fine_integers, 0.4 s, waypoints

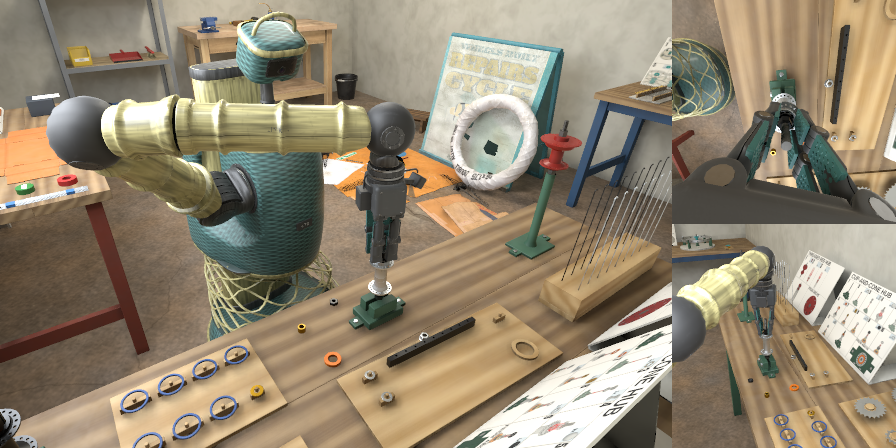R 655 -166 168, 2 0 -100, 86 -51 1, 21. Base. Camera 1081 -671 622, -63 57 -52, 67 74 0
65502,-16558,16824,27247,15546,237,2078,0,0,0

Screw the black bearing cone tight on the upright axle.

65633,-16538,16701,17753,25870,147,2078,4,10,0
